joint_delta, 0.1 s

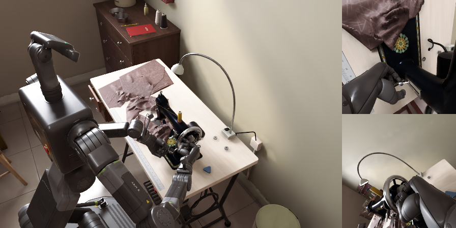R joints 8 66 -44 105 44 24 100, 433 -220 952, 26 97 -1, 97 -26 0, 0, tips 21 44 80, 17 47 124, 6 44 75, -10 40 66, -22 38 60. L joints 13 -1 -46 95 8 -60 152, 416 -153 826, 41 -89 -21, -23 -32 92, 13, tips 15 -27 124, 15 -67 125, 6 -43 74, -10 -40 66, -21 -39 60. Torso joints 337. Base. Camera -204 -904 1967, 47 57 -67, 77 -63 0

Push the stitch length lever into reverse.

R571448426392434543559500t500500500i500501501m500500500r500500500l500500500 L500500500499500500500501t500500500i500500500m500500500r500500500l500500500 B500500500
